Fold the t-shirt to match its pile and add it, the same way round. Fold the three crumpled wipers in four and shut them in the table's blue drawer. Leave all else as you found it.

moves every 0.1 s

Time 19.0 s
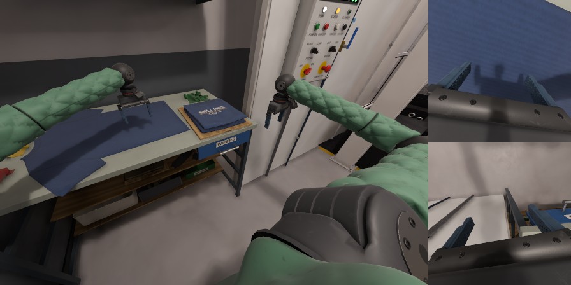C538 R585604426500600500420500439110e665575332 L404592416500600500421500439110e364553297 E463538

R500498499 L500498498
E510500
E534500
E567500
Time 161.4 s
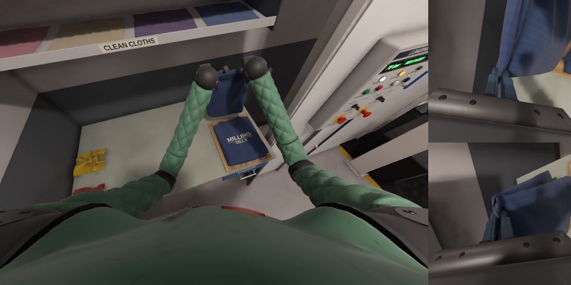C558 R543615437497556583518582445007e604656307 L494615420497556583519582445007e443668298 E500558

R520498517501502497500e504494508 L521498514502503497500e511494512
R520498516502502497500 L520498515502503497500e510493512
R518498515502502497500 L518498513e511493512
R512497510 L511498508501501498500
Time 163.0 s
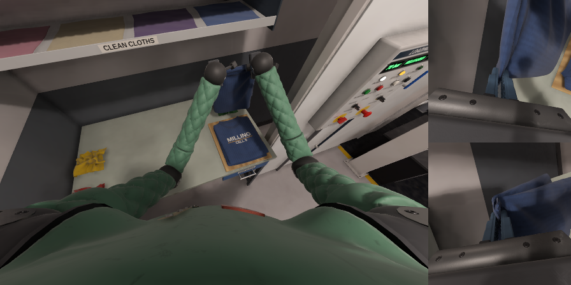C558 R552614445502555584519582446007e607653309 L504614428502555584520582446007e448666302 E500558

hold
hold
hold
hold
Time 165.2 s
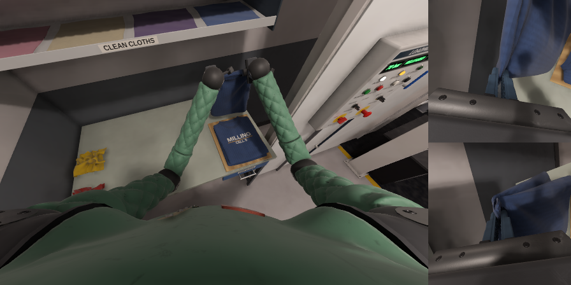C558 R547621443497557582520581445007e606655307 L499620426497557582520580444007e447668299 E500558

R492511496498498500500 L491511496498498501500e493501498
R493511496499498500500 L492511496
R494511496499499500500 L494511496499499500500
R495510496 L495510495499499500500
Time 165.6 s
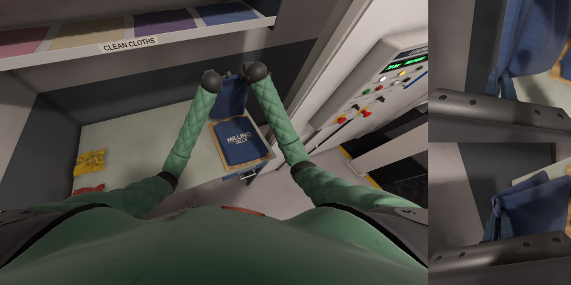C558 R545626442495559580521579443007e605657305 L496627424495559580521579443007e444669296 E500558

R497510494499500499500 L497510494499499500500
R500510492498500499500 L499509491499500499500
R503509488 L502510487498500499500
R505510483499500499500 L504510483e501505491
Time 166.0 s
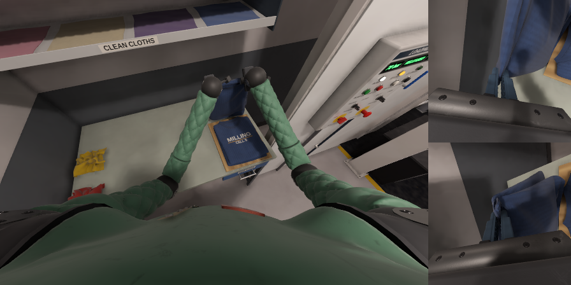C558 R545631439495561579521578441007e606658302 L497631421495561579521578441007e444671292 E500558

R507510480499500499500 L507510480499500499500e501505489
R507510481498500499500 L507510480499500499500e502505488
R507513480 L507513479498500499500e503505486
R507515480498500499500 L507515479498500499500e503506485
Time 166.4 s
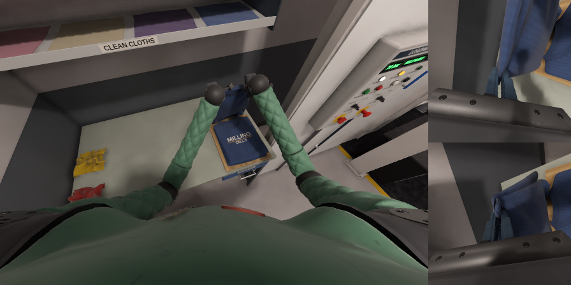C558 R548637430496563578522576439007e610661295 L500637413496563577522576439007e445674286 E500558

R509517479498500499500 L508517478498500499500e504507483
R509518478498500499500 L509518478498500499500e504507482
R510520476498501498500e507506478 L510519476498500499500e504506481
R511520475498501498500e508506477 L510520475498500498500e503506479
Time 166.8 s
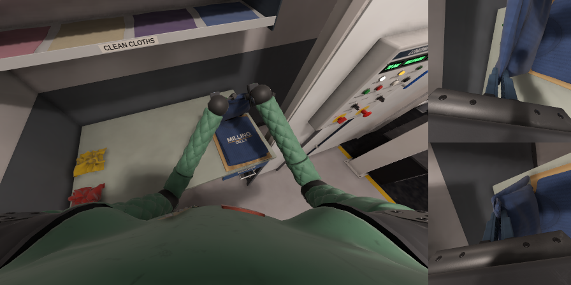C558 R553645421497565576523574437007e615663285 L505645404497566575523574437007e445677277 E500558

R511521474498500498500e511505476 L511522474498500498500e503507477
R512522474497500498500e512503475 L511523473497500498500e504506477
R512522474 L512523473497500499500e504505477
R511521476498501499500 L510520476498500499500e503504480
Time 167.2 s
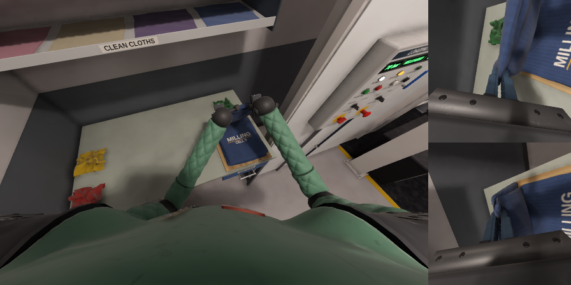C558 R558655411498568574524572434007e620665273 L510655394498568573524571434007e446680266 E500558

R506514484498501499500 L506513484
R501504494 L502504493499501499500
hold
L498499500
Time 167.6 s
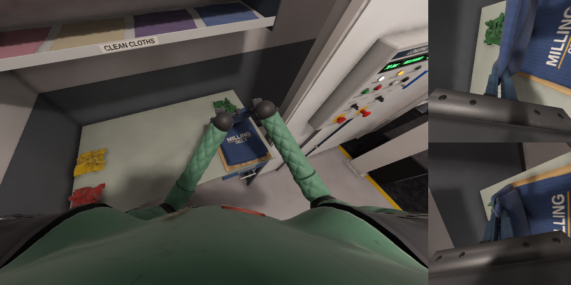C558 R559658409499569572524571433007e621666270 L511658392499569572524570433007e446681263 E500558

hold
hold
hold
hold
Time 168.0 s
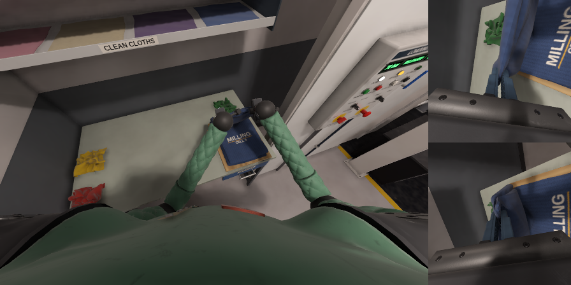C558 R559658409499569572524571433007e622666269 L511658391499569572524570433007e446681263 E500558

hold
hold
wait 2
R504507488499500499500 L504508488499500499500
R509517478498500498500 L508517478498500499500
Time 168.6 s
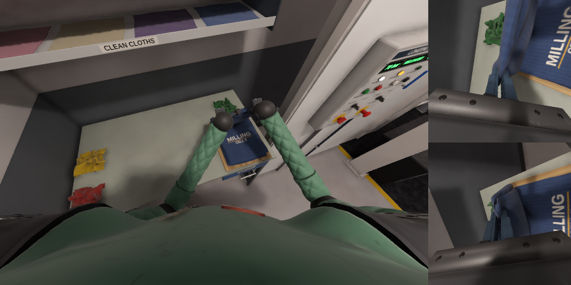C558 R559658409499569572524570433007e622666268 L511658391499569572524570433007e447681261 E500558

R512522473497500498500 L511521473497500499500e503504479
R511519475497500498500 L510519475497499499500e502503482
R510520476497500499500 L510521476497499499500e503502482
R510520478497500499500 L509520477497500498500e504502482
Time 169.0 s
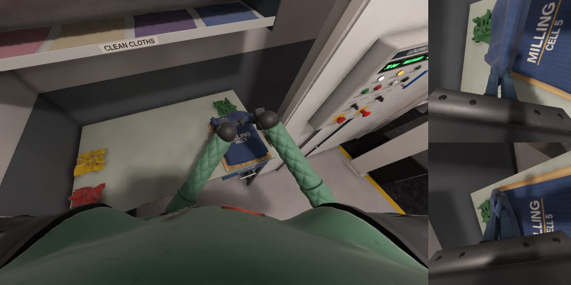C558 R564668398500572569525567430007e628665258 L516668380500572569525567430007e447683252 E500558

R510521477496500499500 L509521476496500498500e505502481
R510519477496500499500 L509520476496500499500e506501483
R511520475496499499500 L510520475496499500500e507500483
R510519476496499499500 L510519476496499500500e507500484
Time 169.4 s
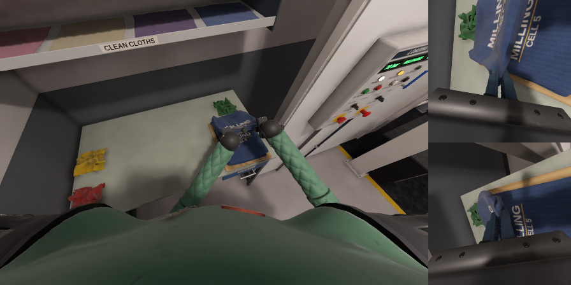C558 R569676389501575566526563427007e633664247 L520676372501575566526563427007e449683243 E500558

R509519476495499499500 L510519476495499499500e508500484
R509519477495499499500 L509519477495499499500e508500485
R509517479495499500500 L508518478495499500500e508500487
R508516480495499500500 L508516480495499500500e509499489
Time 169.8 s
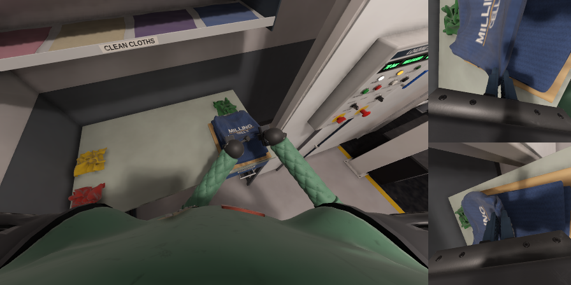C558 R573685379500580560528558423007e637661240 L525686362500580560528557423007e451684236 E500558

R507514482496499500500 L507514482495498500500e509499491
R506512484496498500500 L505512484496498501500
R505511485495498501500 L504511485496498501500
R505510486495498501500 L505510485495498502500
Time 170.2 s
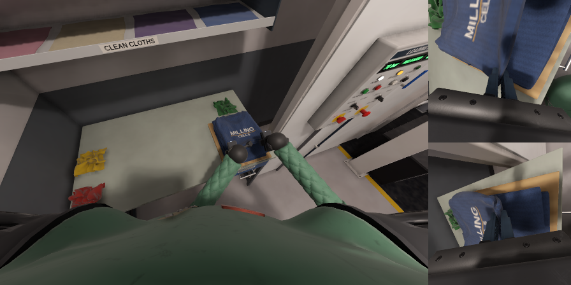C558 R576691373498584555529553420007e641658235 L528691355498584555529553420007e454683231 E500558

R505509487495498503500 L505509486494497503500
R504508488494497504500 L504508488494497504500
R504508488494496505500 L504508489494497505500
R503507489494496505500 L503507490494496505500e513498506
